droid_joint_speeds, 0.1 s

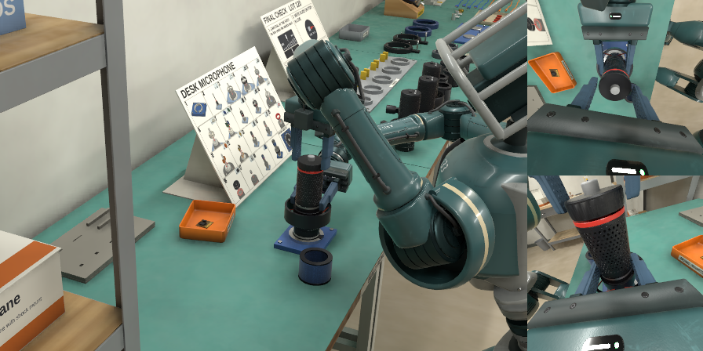R joints 81 33 -91 97 -25 43 -81, 405 74 97, -28 93 -25, 96 29 0, 53. L joints 147 18 -128 99 -37 76 148, 404 78 194, -1 0 -100, -100 -7 1, 61. Torso joints 244. Base. Camera -403 1163 795, 59 -68 -43, -75 -66 3

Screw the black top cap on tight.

[0.00, 0.00, 0.00, 0.00, 0.00, 0.00, 0.00, 0.60, 0.00, 0.01, 0.00, 0.00, 0.00, 0.00, -0.02, 0.81, 0.000, 0.000, 0.000, 0.00]
